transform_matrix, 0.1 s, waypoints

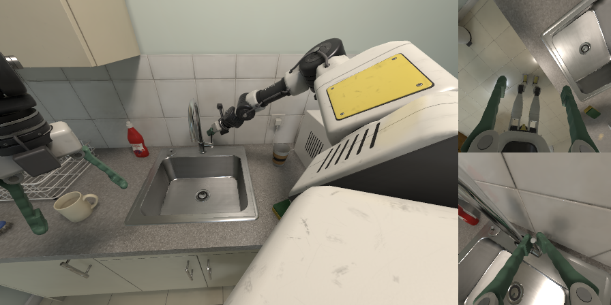R 757 -561 135, 76 -7 -64, -15 -99 -6, 10. L 514 -2 308, 0 0 -100, 0 -100 0, 124. Camera 163 -64 586, 53 -58 -61, -74 -67 0
right matrix: 0.628 -0.146 0.765 0.757 -0.142 -0.987 -0.071 -0.561 0.765 -0.064 -0.641 0.135; gripper: 0.010
left matrix: 1.000 -0.003 -0.003 0.514 -0.003 -1.000 0.001 -0.002 -0.003 -0.001 -1.000 0.308; gripper: 0.124

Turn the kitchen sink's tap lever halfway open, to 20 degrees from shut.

right matrix: 0.557 -0.138 0.819 0.750 -0.065 -0.990 -0.122 -0.554 0.828 0.015 -0.561 0.134; gripper: 0.000
left matrix: 1.000 -0.003 -0.002 0.514 -0.003 -1.000 0.001 -0.002 -0.002 -0.001 -1.000 0.308
